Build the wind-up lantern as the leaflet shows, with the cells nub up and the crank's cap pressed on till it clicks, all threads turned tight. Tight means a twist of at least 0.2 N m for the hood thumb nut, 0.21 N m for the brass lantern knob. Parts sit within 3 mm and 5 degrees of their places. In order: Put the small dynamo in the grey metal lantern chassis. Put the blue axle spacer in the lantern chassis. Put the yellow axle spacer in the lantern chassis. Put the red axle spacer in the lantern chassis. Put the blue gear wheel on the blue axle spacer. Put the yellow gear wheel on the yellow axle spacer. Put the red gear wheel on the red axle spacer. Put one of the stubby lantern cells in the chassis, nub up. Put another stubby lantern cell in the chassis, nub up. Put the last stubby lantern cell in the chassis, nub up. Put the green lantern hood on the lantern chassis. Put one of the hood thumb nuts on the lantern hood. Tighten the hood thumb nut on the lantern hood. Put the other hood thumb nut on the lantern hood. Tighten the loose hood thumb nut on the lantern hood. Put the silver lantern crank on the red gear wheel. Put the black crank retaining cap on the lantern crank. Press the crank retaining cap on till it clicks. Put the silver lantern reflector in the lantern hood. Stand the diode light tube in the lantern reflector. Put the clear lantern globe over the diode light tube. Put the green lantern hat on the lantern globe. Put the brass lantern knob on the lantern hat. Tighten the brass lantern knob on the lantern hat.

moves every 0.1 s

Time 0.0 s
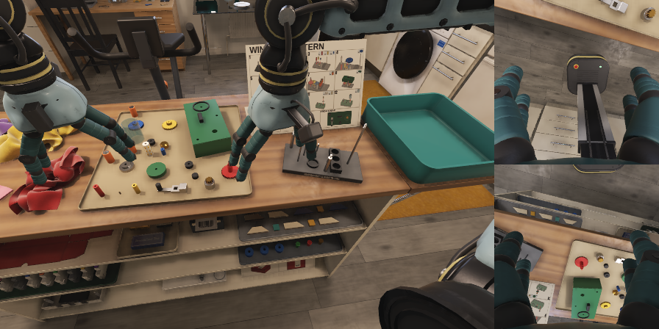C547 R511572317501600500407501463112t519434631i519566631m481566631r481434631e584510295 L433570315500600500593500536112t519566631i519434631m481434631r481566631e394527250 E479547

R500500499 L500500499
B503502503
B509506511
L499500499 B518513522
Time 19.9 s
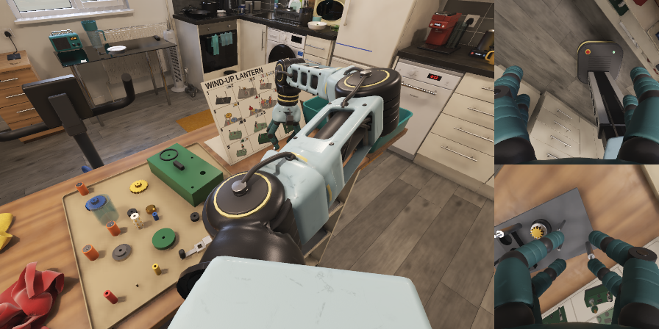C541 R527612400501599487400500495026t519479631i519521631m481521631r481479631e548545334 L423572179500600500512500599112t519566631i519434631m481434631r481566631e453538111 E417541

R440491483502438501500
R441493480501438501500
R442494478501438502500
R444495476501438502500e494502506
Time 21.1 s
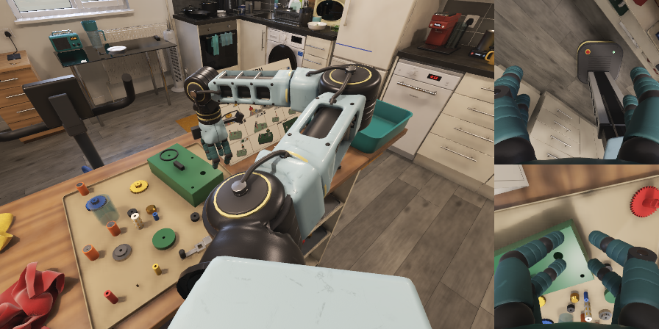C541 R477609376506600504553500415026t519479631i519521631m481521631r481479631e542545340 L423572179500600500512500599112t519566631i519434631m481434631r481566631e453538111 E417541

R463502469499437502500
R464503469498437502500
R465504470498438501500
R467505470498438501500e484508511
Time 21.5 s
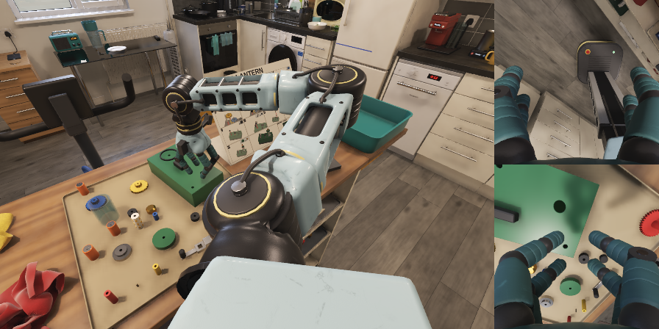C541 R465610367502600505595499469026t519479631i519521631m481521631r481479631e538546343 L423572179500600500512500599112t519566631i519434631m481434631r481566631e453538111 E417541

R467506472498438501500
R468507473498438501500
R468509474498438500500
R468511474498438500500
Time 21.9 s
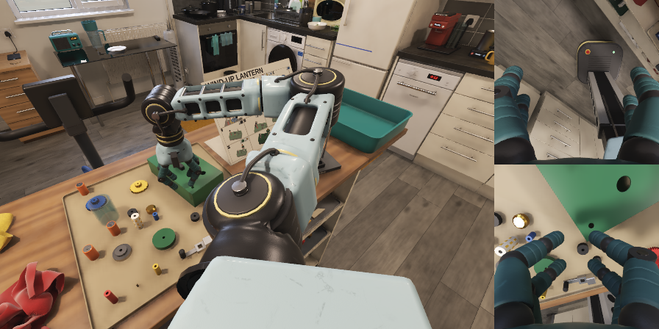C541 R454613358499600503593499536026t519479631i519521631m481521631r481479631e531549347 L423572179500600500512500599112t519566631i519434631m481434631r481566631e453538111 E417541

R468515474498438500500
R467519475499438500500
R468524476499441500500
R471530479499448499500
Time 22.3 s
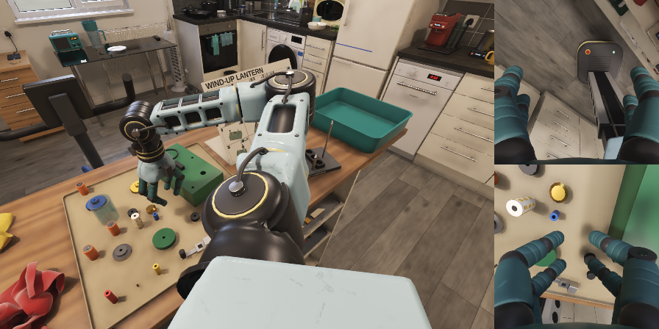C541 R444619351499600501550500587026t519479631i519521631m481521631r481479631e521551351 L423572179500600500512500599112t519566631i519434631m481434631r481566631e453538111 E417541

R478533483499460499500
R486531488500474500500
R494523494500486501500
R499513497
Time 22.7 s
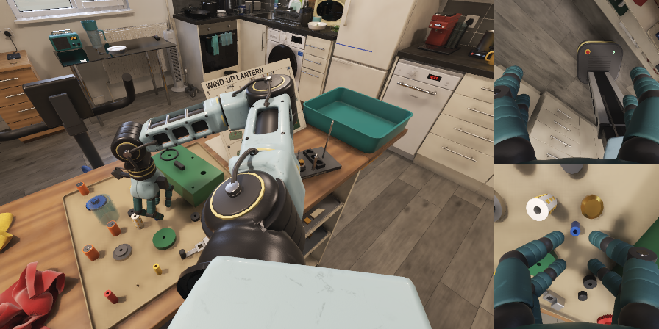C541 R439629347500600500522500597026t519479631i519521631m481521631r481479631e513554353 L424572179500600500512500599112t519566631i519434631m481434631r481566631e454538111 E417541

R501505499
hold
hold
R501510499
R502519498501500499500t500505500i500495500m500496500r500504500
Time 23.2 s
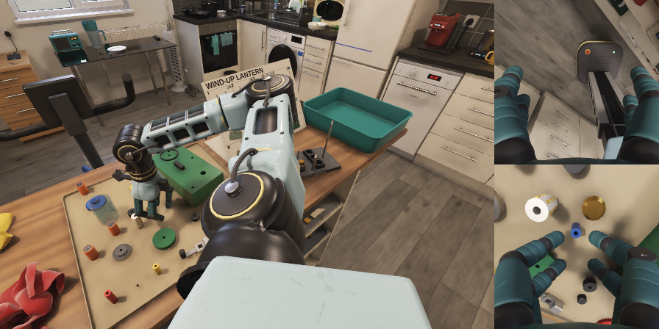C541 R439630347500600500521500598026t519479631i519521631m481521631r481479631e512554353 L423572179500600500512500599112t519566631i519434631m481434631r481566631e453538111 E417541

R503519498
Rt500506500i500495500m500496500r500504500
R501504499500500500500t500506500i500495500m500496500r500504500
R501500499t500505500i500495500m500496500r500504500
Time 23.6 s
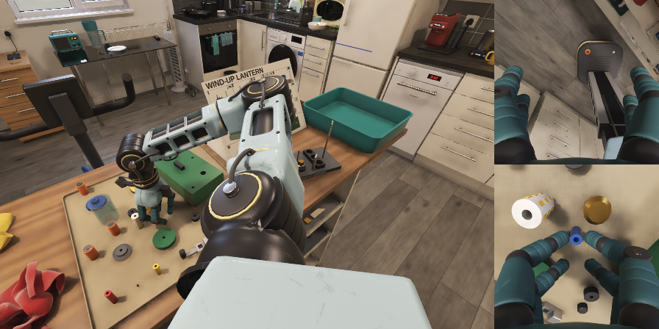C541 R439635347501600501521499598013t519486631i519515631m481517631r481484631e511555353 L423572179500600500512500599112t519566631i519434631m481434631r481566631e453538111 E417541

Rt500506500i500495500m500496500r500504500
Rt500501500i500499500m500496501r500504501
Rm500496500r500504500
Ri500500499m500496500r500505500
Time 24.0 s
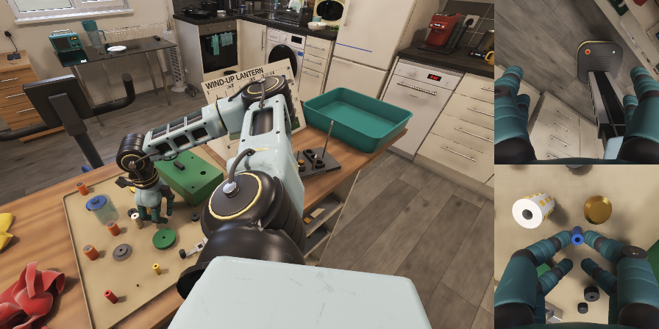C541 R439635347501600500521500598010t519488632i519514632m481512631r481488631e511555354 L423572179500600500512500599112t519566631i519434631m481434631r481566631e453538111 E417541

Rm500495500r500505500
Rm500495500r500505500
Rm500495500r500505500
Rt500503499i500497499m500498499r500502499
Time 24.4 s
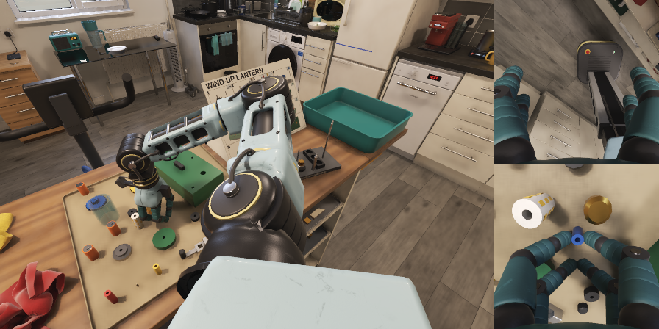C541 R439635347501600500521500598011t519488632i519515631m481507631r481493631e511555353 L423572179500600500512500599112t519566631i519434631m481434631r481566631e453538111 E417541

Rt500507497i500490497m500492496r500508496
Rt500511496i500485494m500487493r500513493
Rt500511495i500483493m500486492r500515492
Rm500486493
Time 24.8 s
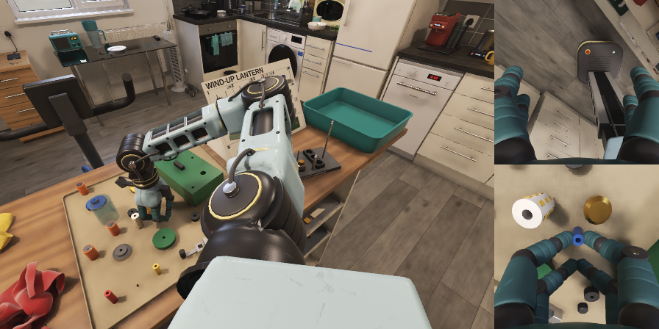C541 R439635347501600500521500598007t519490631i519513631m481506630r481495630e511555353 L423572179500600500512500599112t519566631i519434631m481434631r481566631e453538111 E417541

hold
hold
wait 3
R502486500500501500500
R505471501500504500500
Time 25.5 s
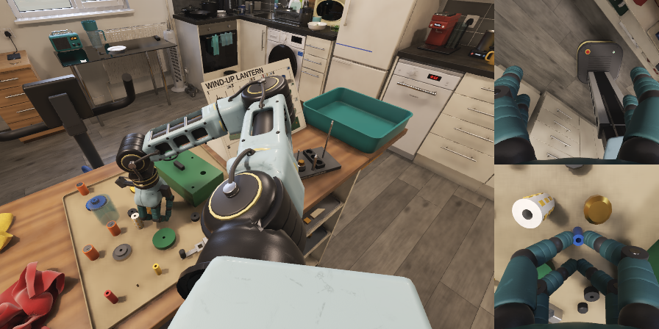C541 R439635347501600500521500598007t519491630i519513631m481506630r481495630e511555353 L423572179500600500512500599112t519566631i519434631m481434631r481566631e453538111 E417541

R517458506500516500500e526493496
R531454513500530500500
R546459519500545500500
R555466525500556500500
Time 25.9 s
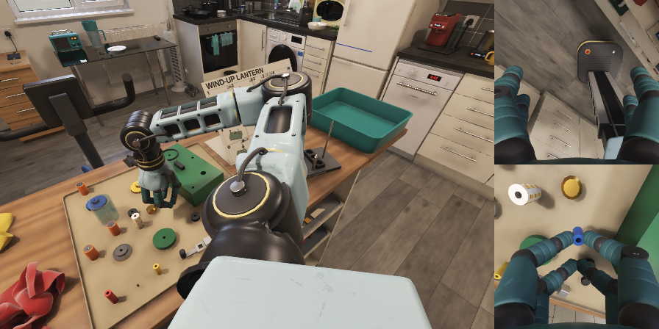C541 R447621350500600500546500589007t519491630i519513631m481506630r481495630e522552351 L424572179500600500512500599112t519566631i519434631m481434631r481566631e454538111 E417541

R560475528499562500500
R560481531499565500500e552487472
R560486533499565499500e547489471
R560489534500566499500e540491471
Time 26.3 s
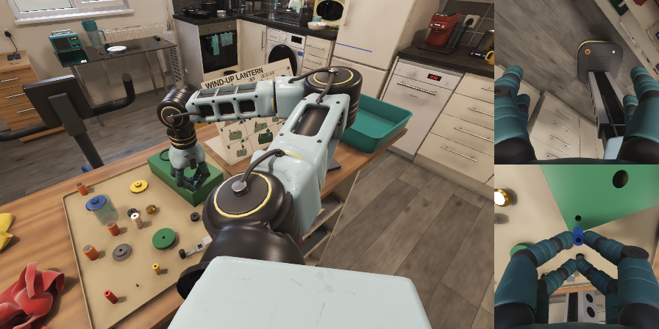C541 R463615358499600500588501548007t519491630i519513631m481506630r481495630e539547343 L423572179500600500512500599112t519566631i519434631m481434631r481566631e453538111 E417541

R560491536500565499500e534491472
R561493538500565499500e530491473
R561494540500565499500e524492476
R562496542500565499500e519492479
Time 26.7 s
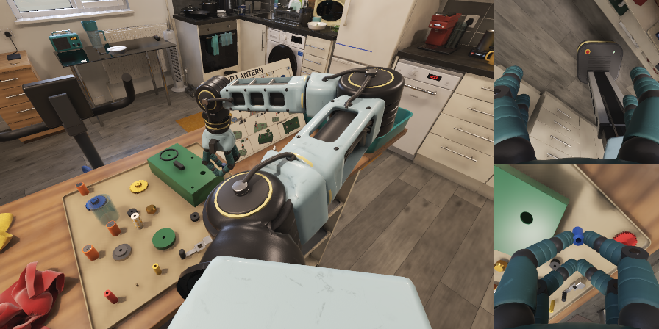C541 R484612372499600499595500469007t519491630i519513631m481506630r481495630e549544334 L423572179500600500512500599112t519566631i519434631m481434631r481566631e453538111 E417541

R563497543500565499500e515496483
R564498545500565499500t500509496i500483492
R565499546500565499500
R567501547501565499500
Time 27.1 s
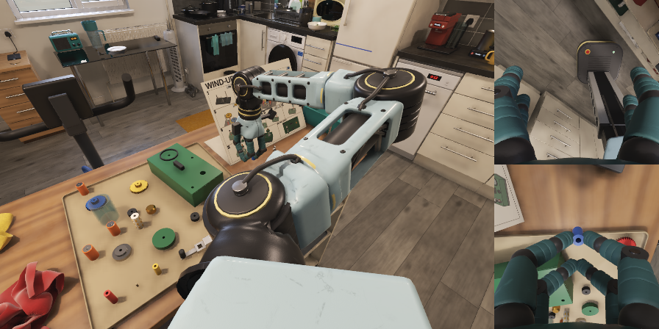C541 R504611386499600499551499414007t519490631i519513631m481506630r481495630e553543329 L423572179500600500512500599112t519566631i519434631m481434631r481566631e453538111 E417541

R569502547501565499500e499500501
R570503546501564499500e496504506
R569504544501562499500e492508512
R565506541501557499500e489511515
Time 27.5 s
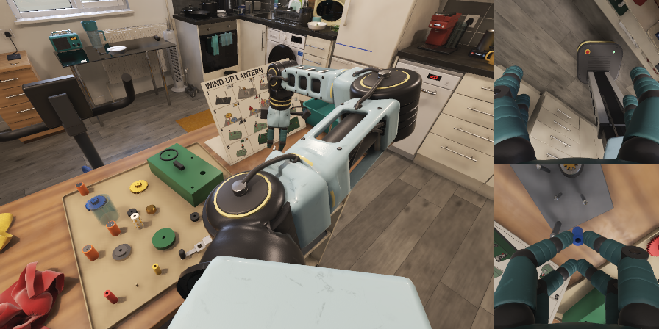C541 R523612399499600499491499400007t519490631i519513631m481506630r481495630e552544330 L423572179500600500512500599112t519566631i519434631m481434631r481566631e453538111 E417541

R554508532501546498500
R540509524501534498500
R524507514501521499500
hold
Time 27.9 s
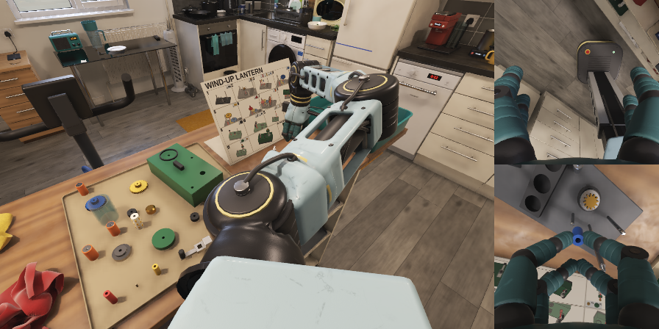C541 R540615409499600499442499419007t519490631i519513631m481506630r481495630e548547335 L423572179500600500512500599112t519566631i519434631m481434631r481566631e453538111 E417541

hold
hold
hold
R501502498
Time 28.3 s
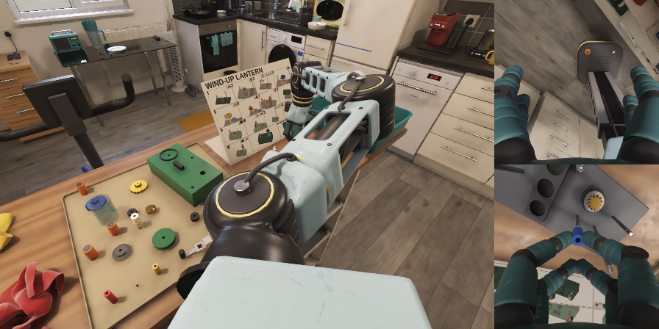C541 R541615410499600500439500421007t519490631i519513631m481506630r481495630e548548335 L423572179500600500512500599112t519566631i519434631m481434631r481566631e453538111 E417541

R502505498
hold
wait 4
R500500498
hold
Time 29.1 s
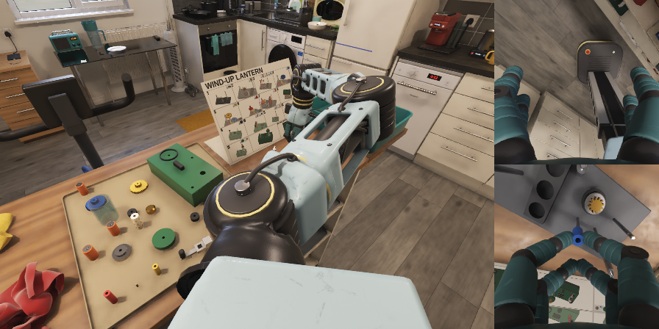C541 R542617410500600500439500421007t519490631i519513631m481506630r481495630e548548335 L423572179500600500512500599112t519566631i519434631m481434631r481566631e453538111 E417541

R500502498
R500503499
R500504499
R500504499
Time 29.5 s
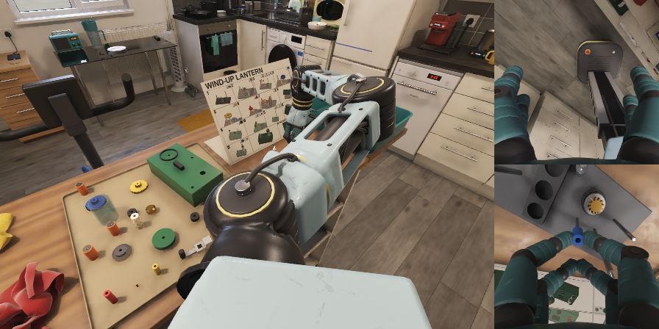C541 R542618410499600500439500421007t519490631i519513631m481506630r481495630e548548335 L423572179500600500512500599112t519566631i519434631m481434631r481566631e453538111 E417541

R500503499
hold
hold
hold
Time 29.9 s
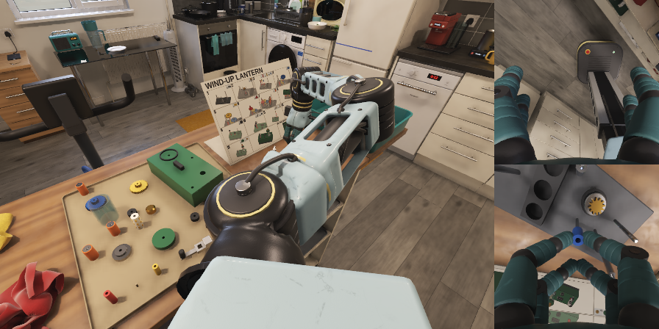C541 R541619410499600500439500421007t519490631i519513631m481506630r481495630e548549335 L423572179500600500512500599112t519566631i519434631m481434631r481566631e453538111 E417541

R500515499
R500530499
R500537499
R500533499
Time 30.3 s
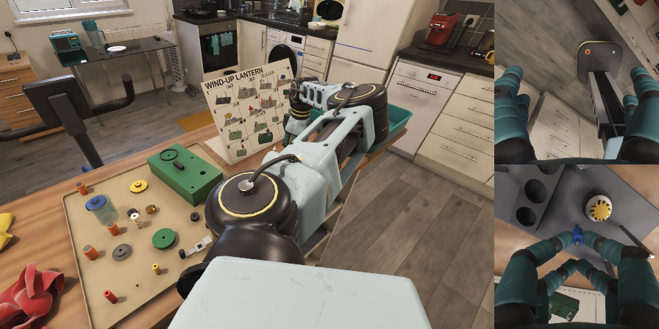C541 R541627410499600500439499421007t519490631i519513630m481506630r481495630e547552336 L423572179500600500512500599112t519566631i519434631m481434631r481566631e453538111 E417541

R500521499
hold
R500503498 L500500498
hold
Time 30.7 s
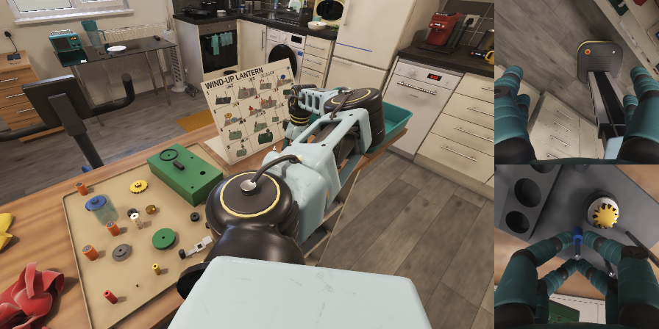C541 R541631410499600500439500421007t519490631i519513630m481506630r481495630e547554337 L423572178500600500512500599112t519566631i519434631m481434631r481566631e453538111 E417541

hold
hold
Rt500507498i500487495m500490495r500511495
Rt500502499i500496498m500496498r500504498
Rt500499500i500501500m500501500r500499500
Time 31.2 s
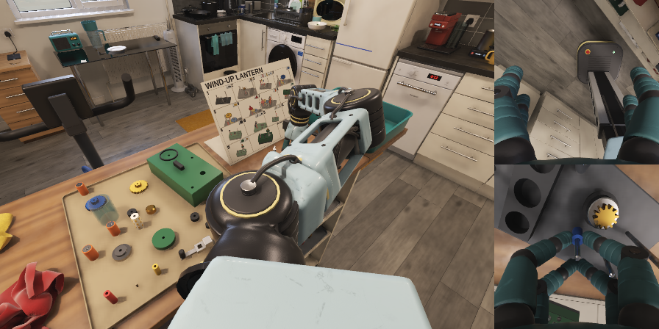C541 R541632410499600500439500421007t518489631i519513630m481506630r481495630e547554337 L423572179500600500512500599112t519566631i519434631m481434631r481566631e453538111 E417541

Rt500497500i500503500m500503500r500497500
Rt500495500i500505500m500505500r500495500
Rt500493500i500508500m500509500r500490500
Rt500496500i500504501
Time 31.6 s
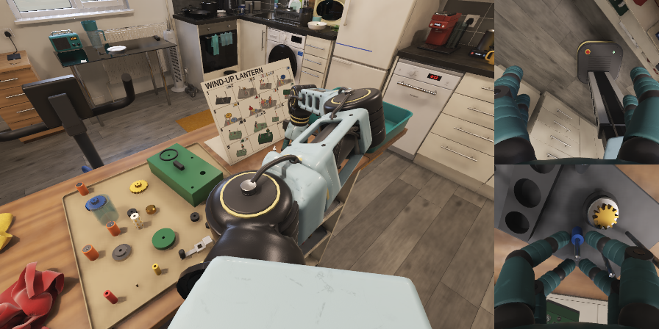C541 R541632410500600500439500421018t519484631i519518631m481511630r481489631e547554337 L423572179500600500512500599112t519566631i519434631m481434631r481566631e453538111 E417541

Rt500498500i500500501m500506501
R500496499t500497500i500501500m500506500r500493500
R500483499
R500467499m500504500
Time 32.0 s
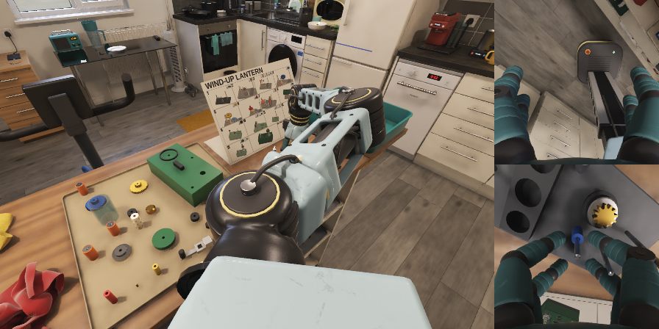C541 R541630410500600500439500421024t519480631i519520631m481519631r481481631e547553337 L423572178500600500512500599112t519566631i519434631m481434631r481566631e453538111 E417541

R500457499e504483495
R498454498500499500500e504483494
R486460494500495500500e505484492
R473467489500490500500
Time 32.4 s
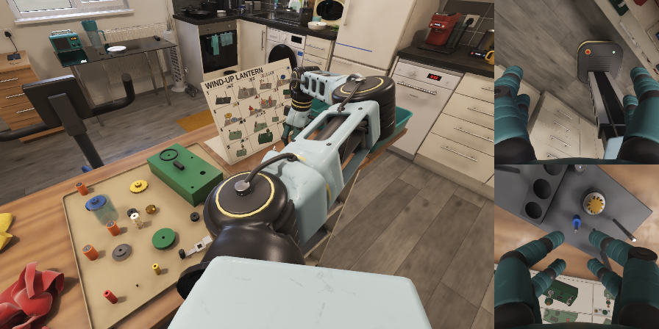C541 R541618410500600500440500420025t519479631i519521631m481521631r481479631e548547335 L423572178500600500512500599112t519566631i519434631m481434631r481566631e453538111 E417541

R454475481500482501500
R439480474501476502500
R430485466500471503500e506490491
R427488460500469503500e505493492
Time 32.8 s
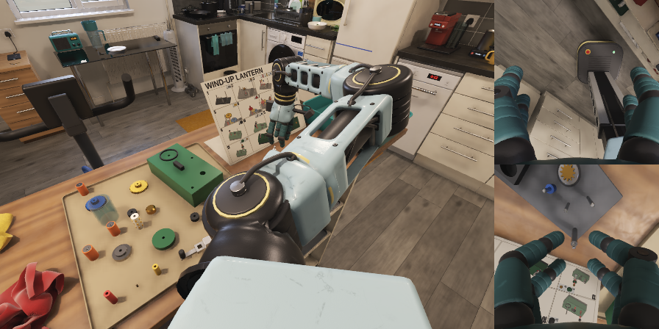C541 R524610403499600501460501408025t519479631i519521631m481521631r481479631e550542331 L423572179500600500512500599112t519566631i519434631m481434631r481566631e453538111 E417541

R428491455500468503500e503495495
R430493452500468503500e502498497
R432495449499467503500
R434496446499466504500
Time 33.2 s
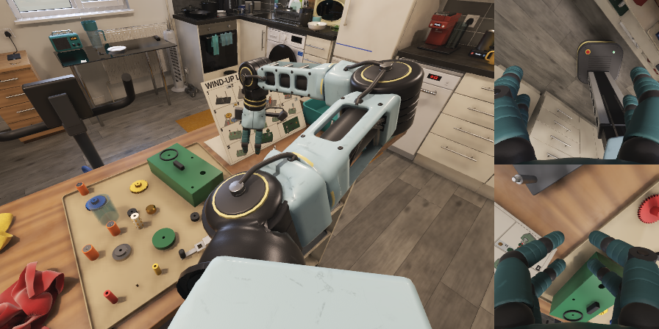C541 R501607389497600501494501400025t519479631i519521631m481521631r481479631e551541330 L423572179500600500512500599112t519566631i519434631m481434631r481566631e453538111 E417541

R437498443499466504500
R439499441499466504500e492504509
R442500438498466503500e490506512
R445502435498465503500e487508515
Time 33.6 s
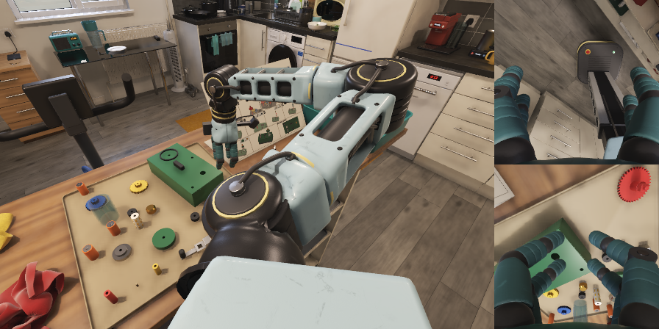C541 R484607374494600499526501403025t519479631i519521631m481521631r481479631e549541333 L423572179500600500512500599112t519566631i519434631m481434631r481566631e453538111 E417541

R448503433498465503500e482508518
R450504431497465503500e479509521
R453506429497466503500e474508523
R456508427497466503500e469510525
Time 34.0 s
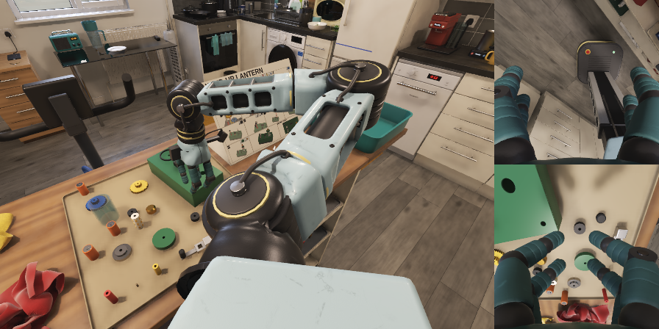C541 R465608350493600495564500423025t519479631i519521631m481521631r481479631e543544339 L423572179500600500512500599112t519566631i519434631m481434631r481566631e453538111 E417541

R460511425497466503500e462512526
R464513424497467502500e455514527
R468517423497468502500e449517527
R473522424497469502500
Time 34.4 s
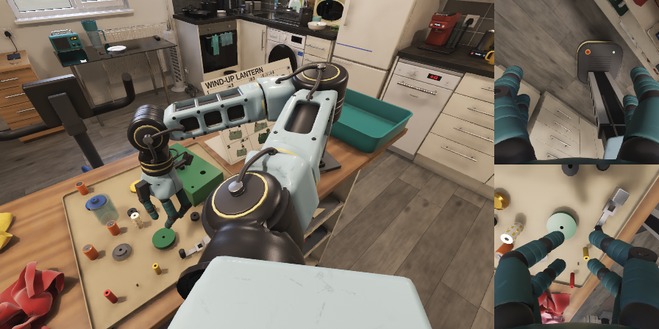C541 R452612327495599490587500451025t519479631i519521631m481521631r481479631e529547348 L423572179500600500512500599112t519566631i519434631m481434631r481566631e453538111 E417541

R479527432497473502500
R485531443497478501500
R491531461498485501500
R496527476498491501500
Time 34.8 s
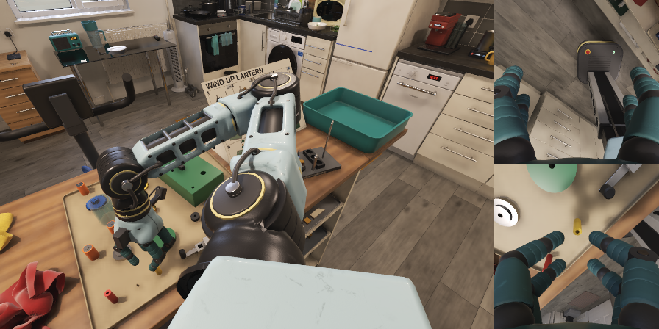C541 R446622308497599487597499475025t519479631i519521631m481521631r481479631e513554353 L423572179500600500512500599112t519566631i519434631m481434631r481566631e453538111 E417541

R499518488
hold
R501503498
hold
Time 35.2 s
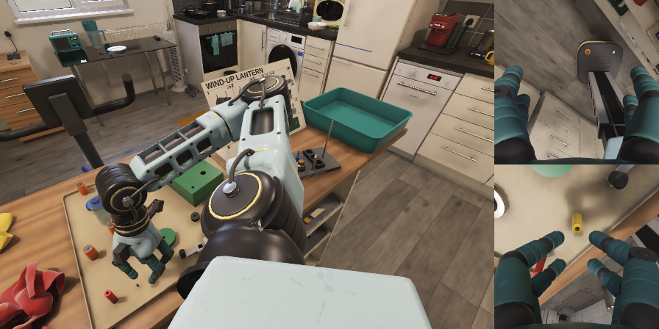C541 R446626305497599485598500479025t519479631i519521631m481521631r481479631e510555354 L423572179500600500512500599112t519566631i519434631m481434631r481566631e453538111 E417541

hold
hold
R502510500
R502519500t500505500i500496500m500496500r500504500
R502519500
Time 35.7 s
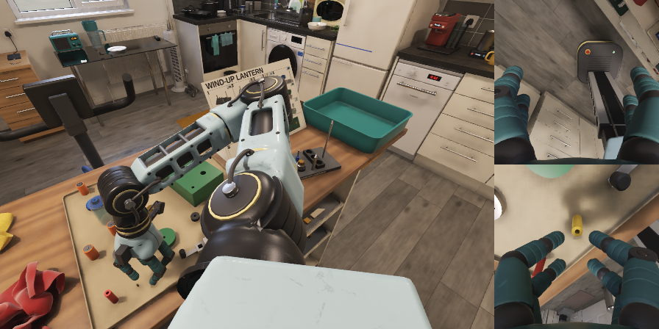C541 R446628305497599485598500478025t519479631i519521631m481521631r481479631e510555354 L423572179500600500512500599112t519566631i519434631m481434631r481566631e453538111 E417541

Rt500505500i500496500m500496500r500504500
Rt500505500i500496500m500496500r500504500
Rt500505500i500496500m500496500r500504500
Rt500505500i500496500m500496500r500504500
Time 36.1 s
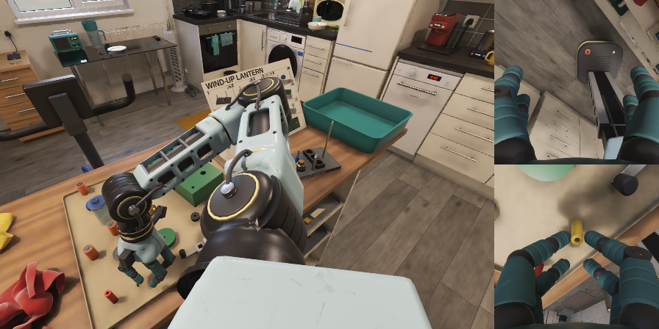C541 R446632305497599485598500478012t519487631i519515631m481515631r481484631e509556354 L423572179500600500512500599112t519566631i519434631m481434631r481566631e453538111 E417541

Rt500505500i500496500m500496500r500504500
Rt500500499i500501500m500496500r500504500
Rt500499499m500496500r500504500
Rm500496500r500504500
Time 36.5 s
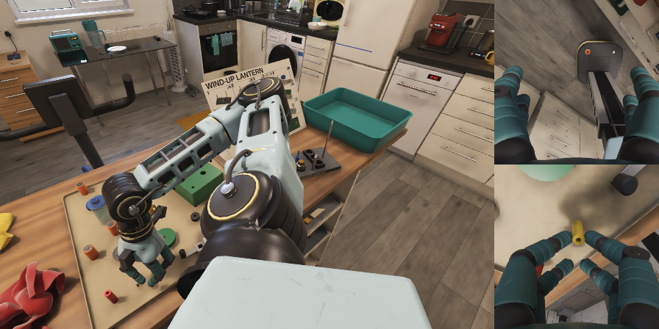C541 R446632305497599485598500478012t519488631i519516631m481511631r481489631e509556354 L423572179500600500512500599112t519566631i519434631m481434631r481566631e453538111 E417541

Rm500496500r500504500
Rm500496500r500504500
Rm500496500r500504500
Rt500501500i500497499m500498499r500501499
